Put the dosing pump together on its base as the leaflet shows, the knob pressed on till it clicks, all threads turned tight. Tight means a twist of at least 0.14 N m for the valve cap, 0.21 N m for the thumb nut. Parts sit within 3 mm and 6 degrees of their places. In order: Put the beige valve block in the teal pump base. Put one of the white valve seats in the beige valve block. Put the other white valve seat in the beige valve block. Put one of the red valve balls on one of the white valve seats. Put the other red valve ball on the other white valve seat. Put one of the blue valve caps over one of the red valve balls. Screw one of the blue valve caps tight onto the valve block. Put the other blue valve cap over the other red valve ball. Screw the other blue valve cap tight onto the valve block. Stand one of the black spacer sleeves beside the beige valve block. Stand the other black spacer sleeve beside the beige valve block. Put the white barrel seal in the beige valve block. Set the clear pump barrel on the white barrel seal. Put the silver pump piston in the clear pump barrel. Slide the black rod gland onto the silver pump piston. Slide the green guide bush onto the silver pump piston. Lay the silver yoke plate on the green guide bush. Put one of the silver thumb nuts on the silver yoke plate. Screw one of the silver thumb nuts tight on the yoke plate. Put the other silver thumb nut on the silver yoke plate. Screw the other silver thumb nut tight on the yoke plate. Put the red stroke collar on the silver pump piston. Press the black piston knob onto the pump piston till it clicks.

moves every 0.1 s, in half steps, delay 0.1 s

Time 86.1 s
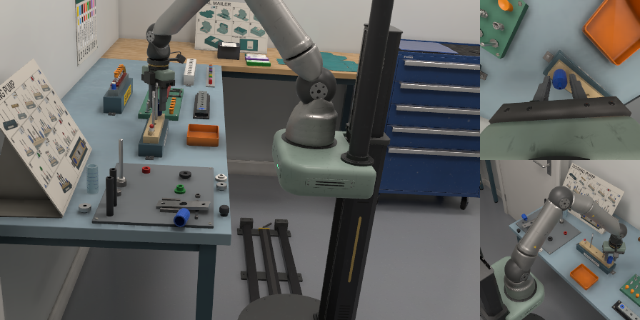C522 R441629678500600500578500438037e501516639

R500500500500386500500
R500500500500388500500
R500500500500388500500
R500500500500388500500
R500500500498396501500
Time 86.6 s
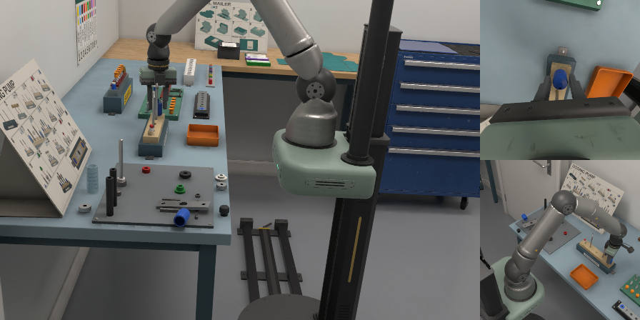C522 R441629678500600500592500539036e505514647

R500500500498436501500
R500500500500486500484
R500500500500544500500
R500500500500590500500
R500500500499610498500
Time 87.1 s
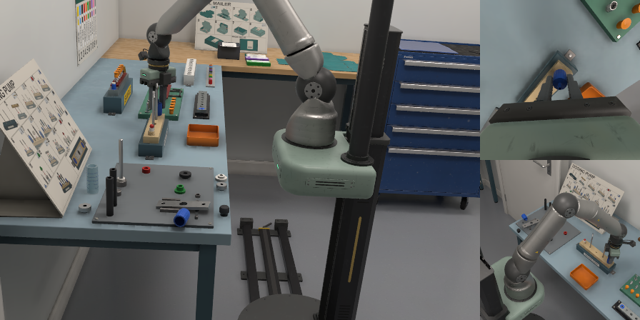C522 R441629678500600500573500568028e506514650

R500500500500614500500
R500500500500614500500e491504476
R500500500500612500490
R500500500500612500500
R501500498500604500500
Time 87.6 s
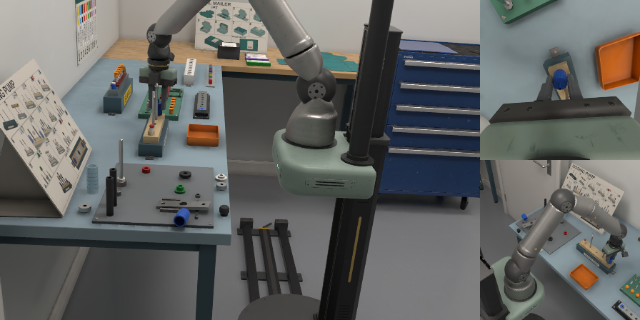C522 R441629678500600500595500468028e503515642

R500500500500564500500
R500500500500514500510
R500500500499456498508
R500500500499410498500
R500500500500390500500
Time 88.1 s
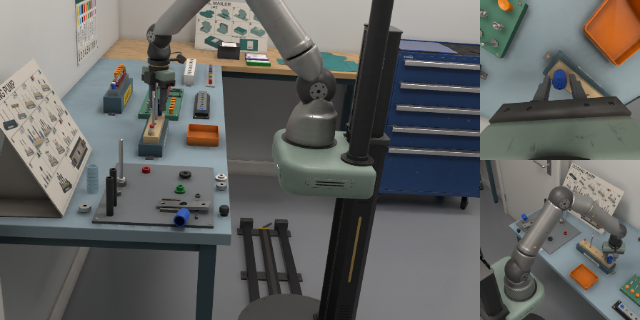C522 R442629678500600500573500432038e502516639

R500500500500388500500
R500500500500388500500
R500500500500388500500
R500500500500388500500
R500500500498396501500
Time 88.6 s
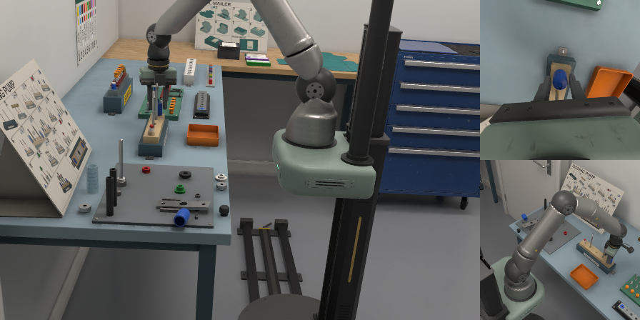C522 R441629678500600500596500529036e505514647

R500500500498436501500
R500500500500486500484
R499500498500544500500
R500500500500592500500
R500500500500610500500
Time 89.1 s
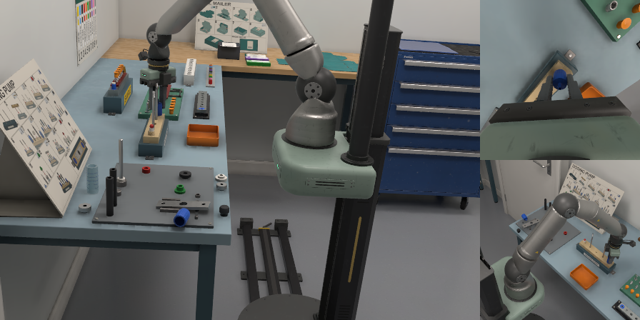C522 R441629678500600500573500568027e506514650

R500500500500612500500
R500500500500612500500
R500500500500612500490
R500500500500612500500
R500500500500604500500
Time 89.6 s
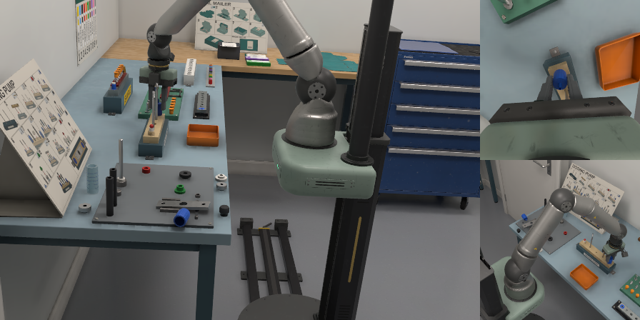C522 R441629678500600500595500468027e503515641

R500500500500564500500
R500500500500522500500
hold
hold
R500500500500452500510
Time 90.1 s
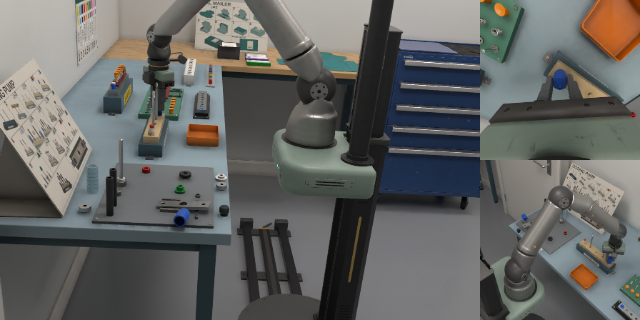C522 R441629678500600500568500426027e501516637

R500500500500404500509
R500500500499388498500
R500500500500388500500
R500500500500388500500
R500500500500388500500
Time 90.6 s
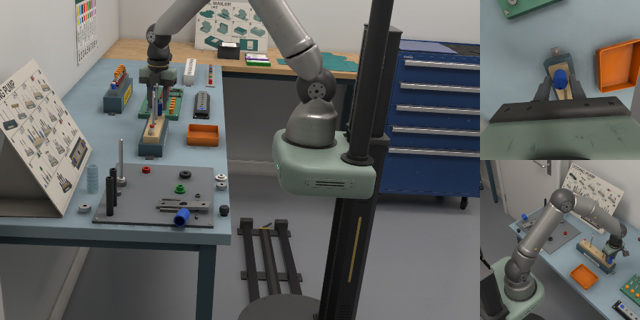C522 R441630678500600500600500496036e503514643

R498500501500388500500
R500500500500396500500
R500498500500436500500
R500500500499486498483
R500500500499544498500
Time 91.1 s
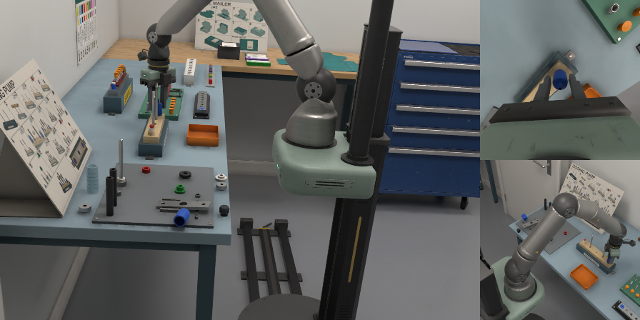C522 R441629678500600500563500578036e506514650

R500502500500590500500e493502483
R502502499500610500500
R500502500500614500500
R499502498500612500500
R499502498500612500500
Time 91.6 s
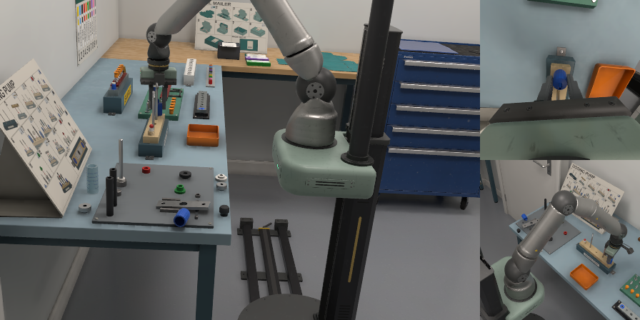C522 R442629678500600500599500511027e504514645

R499502498500614500500
R500502500500604500500
R500502500500564500500
R500502500500514500510
R500502500500456500509
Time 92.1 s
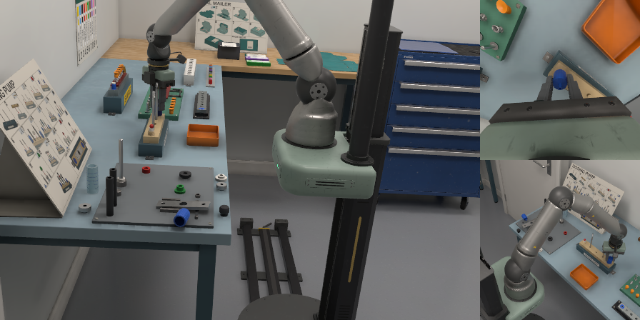C522 R442629678500600500571500429027e501516638

R500500500500410500500
R500498500500390500500
R500500500500386500500
R500500500500386500500
R500500500498388501500
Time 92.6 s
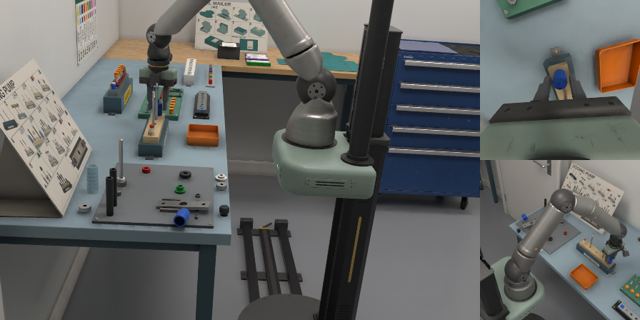C522 R442630678500600500599500486036e503515644

R498500501498388501500
R498500501500396500500
R500498500500436500500
R500500500500486500483
R500500500500538500500
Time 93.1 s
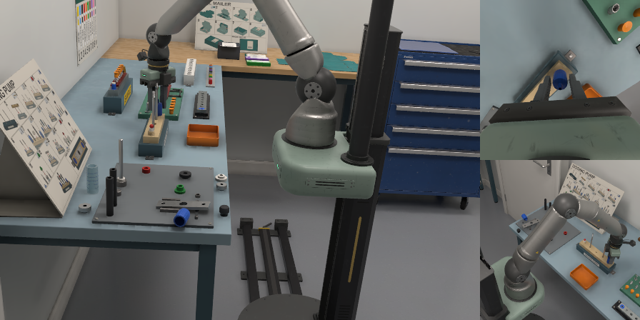C522 R441629678500600500563500578036e506514651

R500502500500578500500
R500502500500596500500
R499502498500598500500
R499502498500596500490
R500502500500596500500
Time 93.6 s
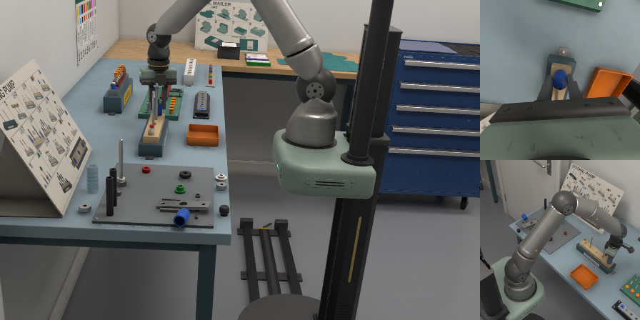C522 R441629678500600500595500531027e504514646

R500502500500596500500
R500502500500590500500
R499502498500556500500
R499500498500512500510
R500502500500460500509
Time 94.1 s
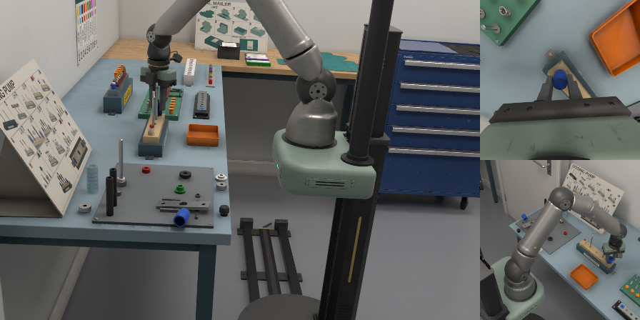C522 R442630678500600500584500446027e502515639

R500502500500420500500
R500500500500406500500
R500498500500404500500
R500500500500404500500
R500500500500404500500
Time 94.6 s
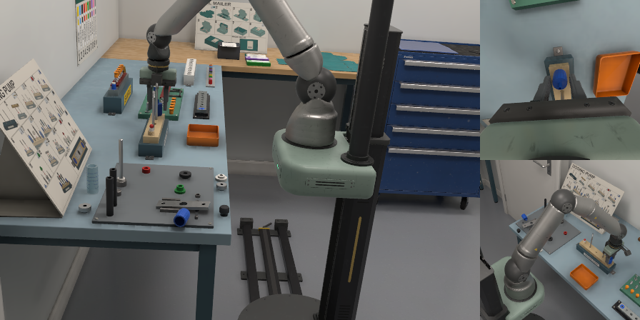C522 R441630678500600500600500501037e504514645

R500500500500404500500
R500498500500410500500
R500500500500444500500
R500500500500482500483
hold
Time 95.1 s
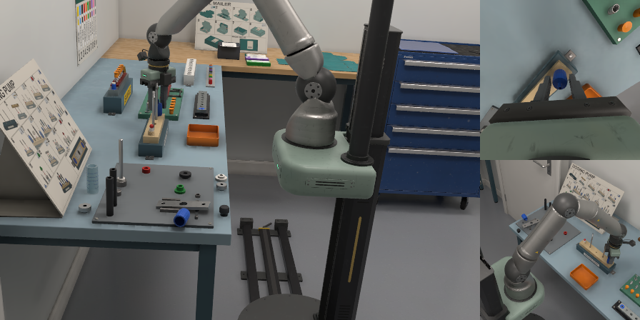C522 R441630678500600500562500578036e506514651

hold
hold
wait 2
R500500500500520500500e499500502
R500500500500538500500
R500500500500544500500
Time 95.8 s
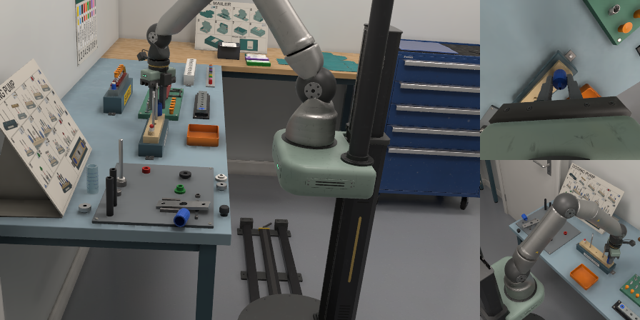C522 R441630678500600500567500575027e506514651

R500500500500546500500
R500500500500546500500
R500500500500544500500
R500500500500544500500
R500500500500546500500
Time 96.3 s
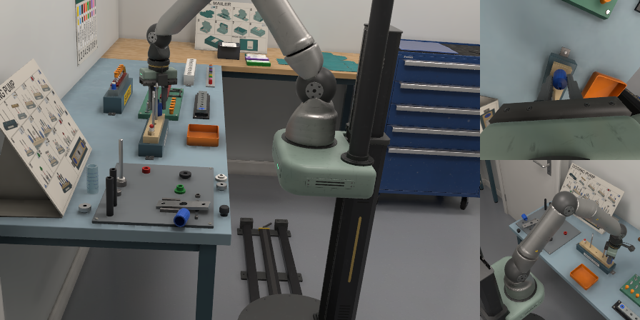C522 R442630678500600500592500540027e505514648

R498500501500546500500
R498500499500542500500
R498500499500532500500
R500500500500496500500
hold
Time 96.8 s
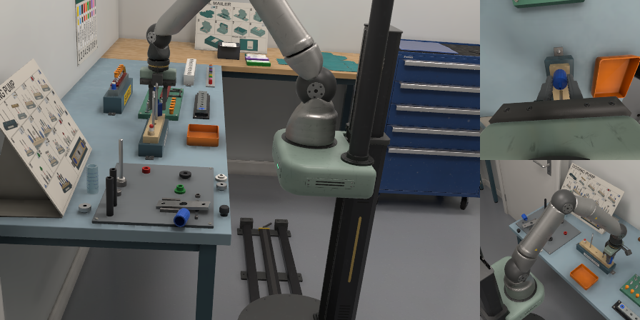C522 R442630678500600500600500503028e504514645

hold
hold
hold
R502500499500512500500
R502498499500526500500
R500498500498532501500
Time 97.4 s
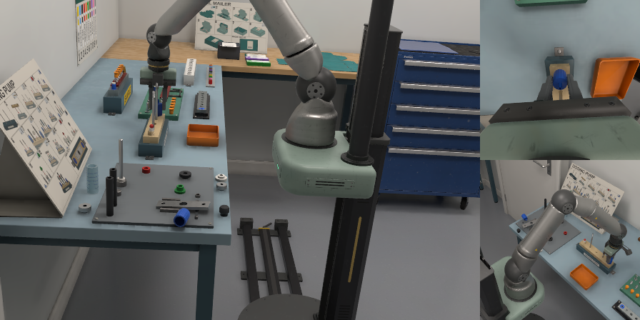C522 R442630678500600500600500508028e504514645

R498498501500534500500
R498500501500536500500
R500500500500534500500
R500500500500534500500
R500500500500534500500
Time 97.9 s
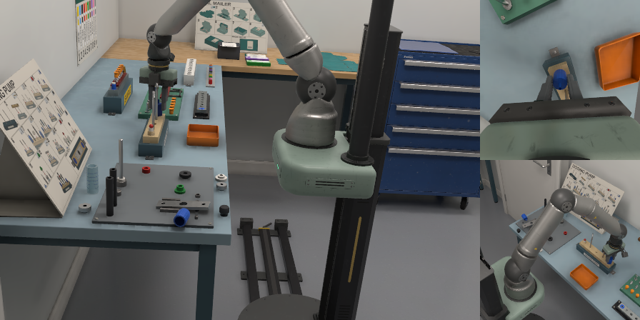C522 R442630678500600500597500475028e503515643

R499500498500534500500
R498500501500532500500
R500500500500522500500
hold
hold
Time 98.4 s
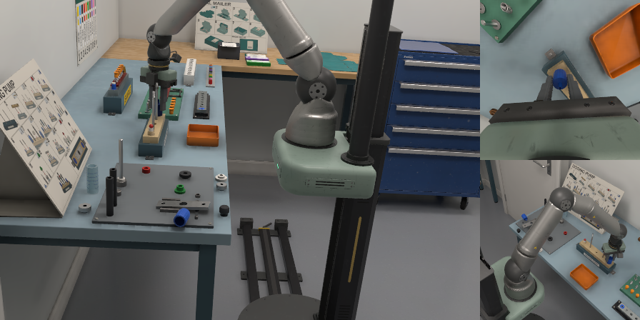C522 R442630678500600500587500451028e502515640

R500500500500502500510
hold
hold
hold
hold
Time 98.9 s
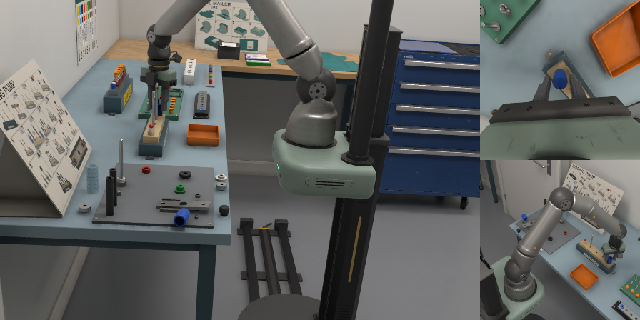C522 R442630678500600500586500450038e502515640

hold
R500482500
R500462500
R500436500500498500500
R501414496500496500500
R505398482500488500500
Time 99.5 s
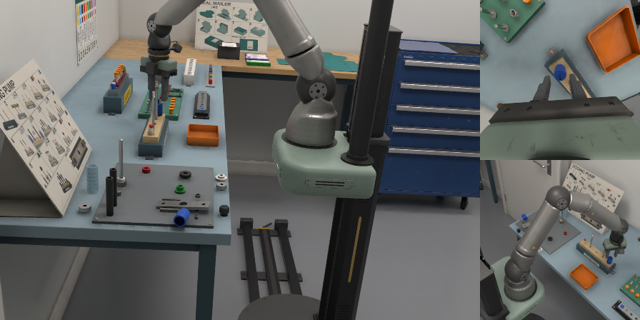C522 R442619678500600500587500451038e506512639

R510398464498478501500
R514416442498462499500
R519438425498448499500
R520466413498442501500
R523490410496440501500
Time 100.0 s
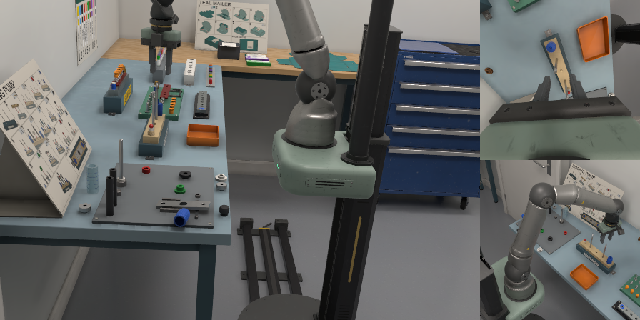C522 R445596663500600498598500483038e522503636

R521506410496440501500
R520514408497440503500
R522518408497440503500
R523520410497440503500
R523522410497438503500
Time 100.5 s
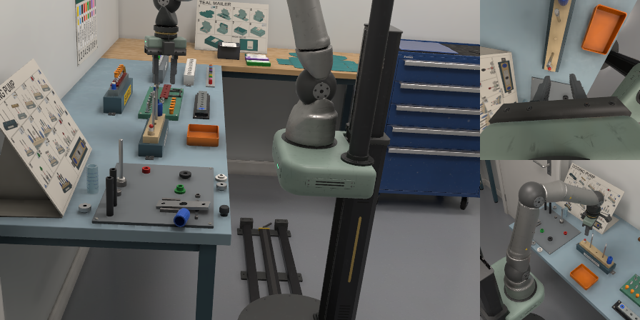C522 R451599638499600495592503540038e532500632

R522520408497438503503
R522520408497440505500
R521520410497440505500
R523520410497440505500
R523520410497440505500
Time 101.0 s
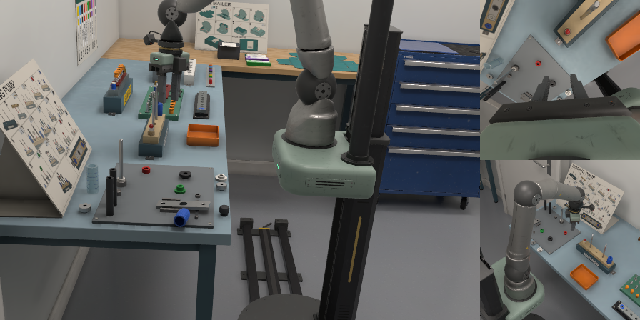C522 R457604615498600493558507581041e534499629

R522520408497440505500
R520520408497440505500
R521520410498440507500
R523518410498440507500
R523520410498440507500
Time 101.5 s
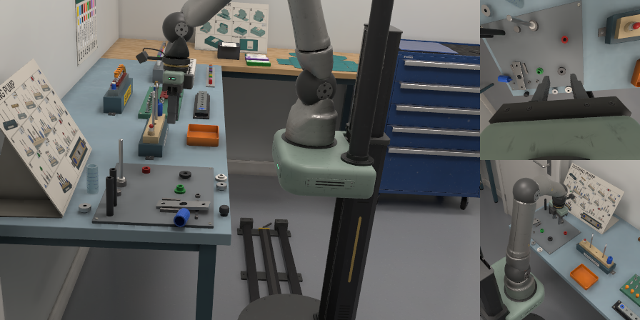C522 R463610587498599490497510599041e532500624

R520520408498440507500
R523520410498440507500
R522520408497440509503
R522520408497440509500
R521520410498440509500
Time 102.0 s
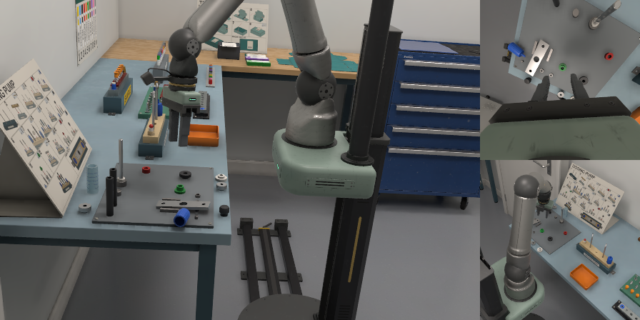C522 R469616561497599487441509581044e527503617

R521520410498440509500
R523520410498440509500
R521526410498442509500
R518534415498446509500
R513550433498460509500
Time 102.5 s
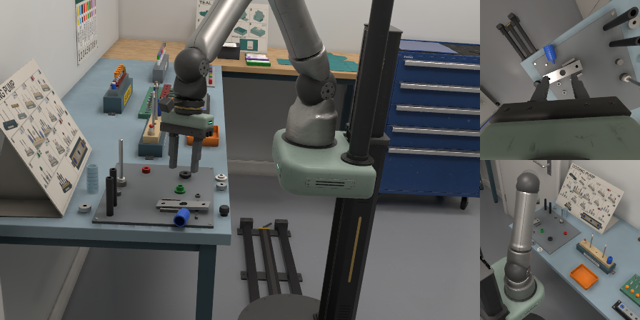C522 R475623536497599485407503536044e518510606

R511562453497474505500
R505554475499486502500
R499538490
R499520496
R500508500
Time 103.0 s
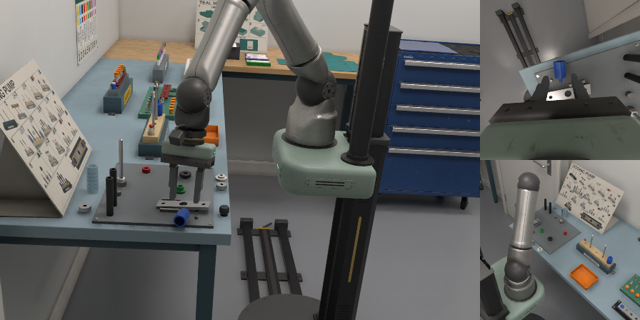C522 R477636527496599483402500518044e511518597

hold
hold
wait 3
R499514496
R498528494
R498538492
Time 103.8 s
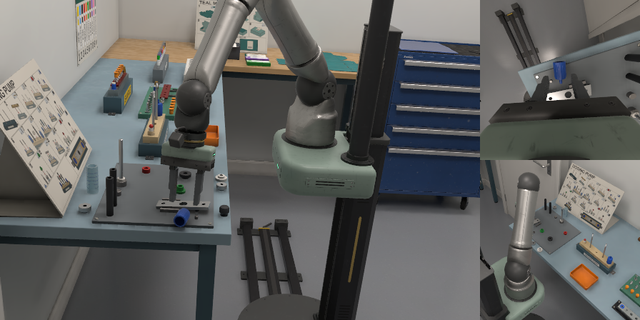C522 R477637527496599483402500518044e510519596

R498538494
R499532496
R499522496
R499510498
hold
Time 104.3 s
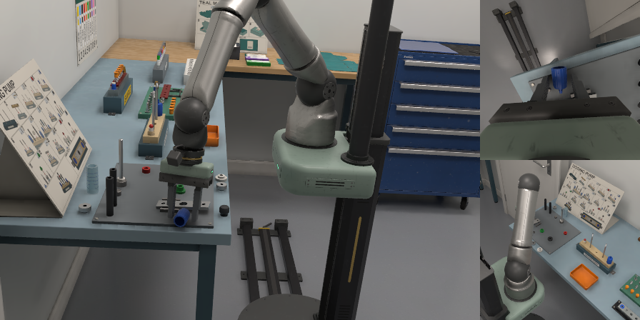C522 R476646525497599483402500518044e507524591

R500500500
R500500500500500500476
hold
R500500500
hold
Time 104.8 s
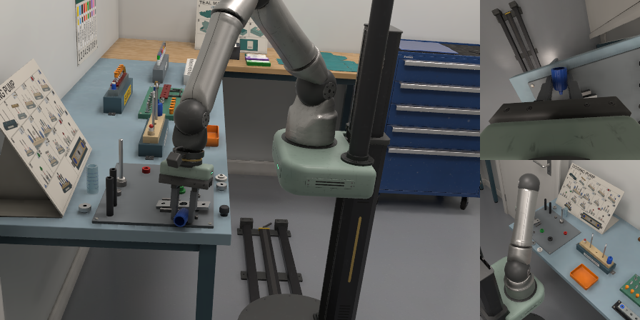C522 R476647525496599483402500518028e507524591

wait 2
R500486500
R499468502
R495448512504498501500
R492436528513496502500
R483442555526494505500
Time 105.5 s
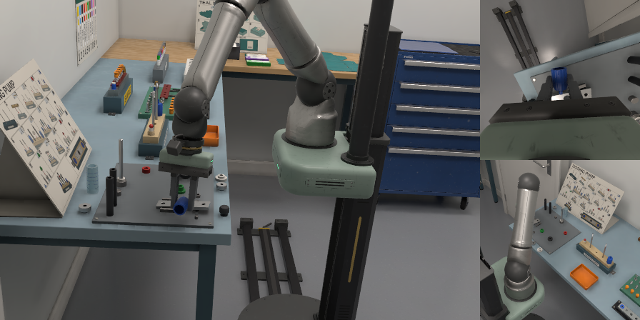C522 R475638527496599486402499517028e509521594

R474458581540492507500
R467472600550488508500
R463480612557488508500
R461482614559488507500
R460480617561488507500
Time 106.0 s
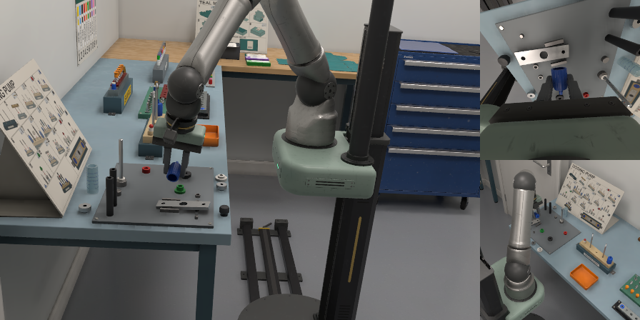C522 R467628552489596527401488505028e515516595

R462480616560488505500
R461480614559488503500
R461478612561490500500
R461476614561492500500
R463474612561492500500
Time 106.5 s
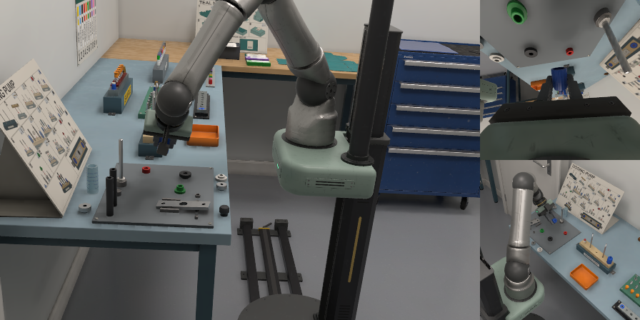C522 R457622584482567572402488487028e513520590

R464474609560494499500
R465480605554496498500
R467484600543496497500
R472490594533496498500
R477498589525498499500
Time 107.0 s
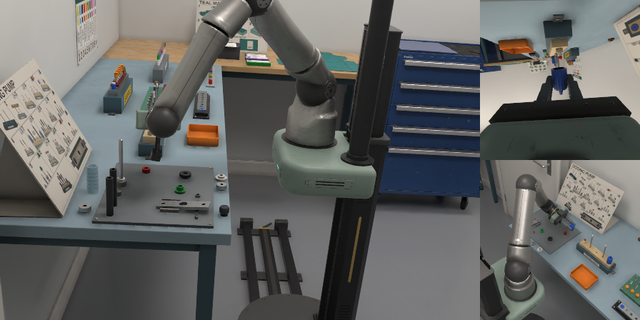C522 R448616613479527594402498479028e507528586

R479506584515500500500
R481510577506500500500
R487510554
R494510529
R498506513
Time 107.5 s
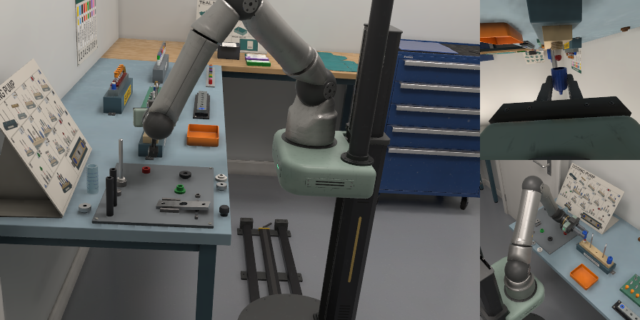C522 R443618632479517596402500479028e501531590

R498504507
hold
hold
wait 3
R499502498
R499506498
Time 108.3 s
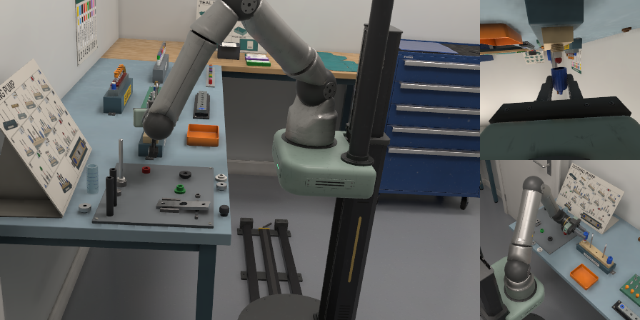C522 R443618633479517596402500478028e500531590

R500508500
R500508500
R500508500
R500508500
R500508500
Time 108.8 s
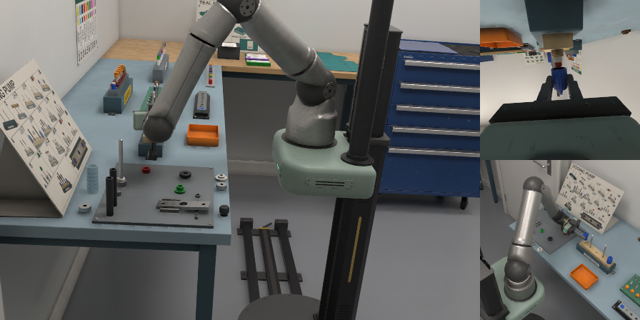C522 R443621633479517596402500478028e499532589

R500508500
R500510500
R500510500
R500510500
R500510500
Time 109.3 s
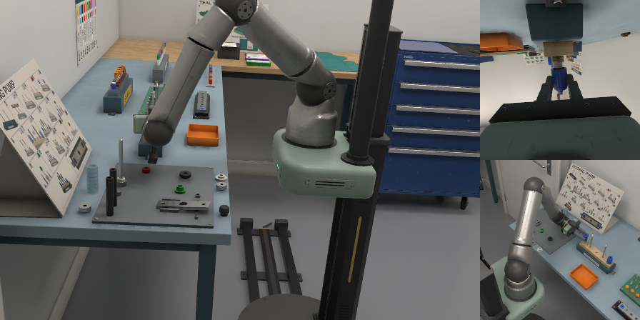C522 R443623633479517596402500478028e498534589

R500510500
R500510500
R500510500
R500510500
R500510500
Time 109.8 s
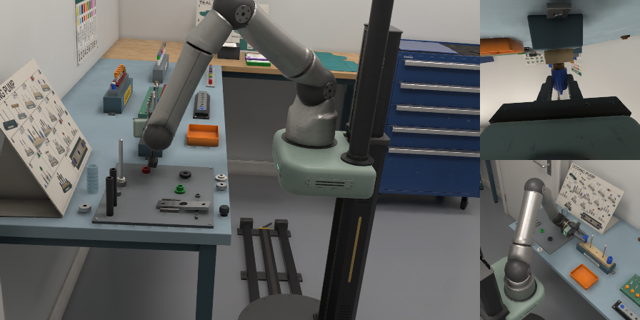C522 R443626633479517596402500479028e497536588

R500500500500500500500
R500500500498500499500
hold
hold
hold
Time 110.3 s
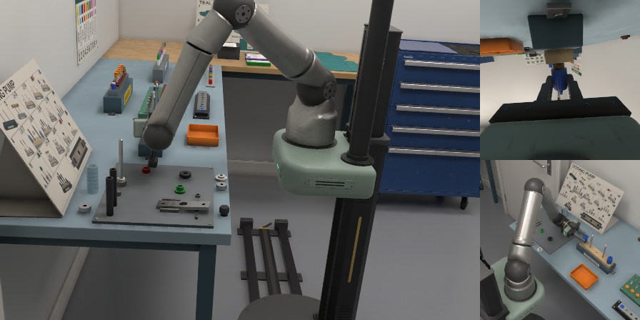C522 R443626633479517596402500479028e497536588

hold
R498502499
hold
R501504502
R502504506
R502504501
R501502496
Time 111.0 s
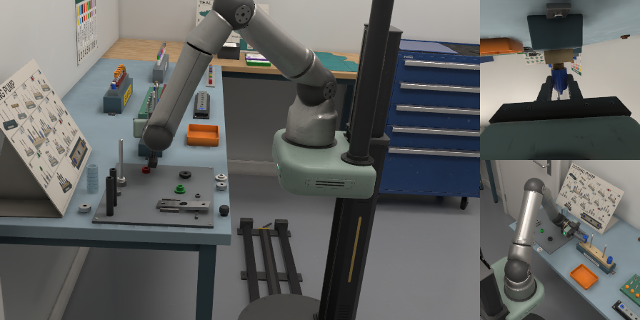C522 R443626633479517596402500478028e497536587

R498500499
R497500505
R501500502
R503500495
R499500496
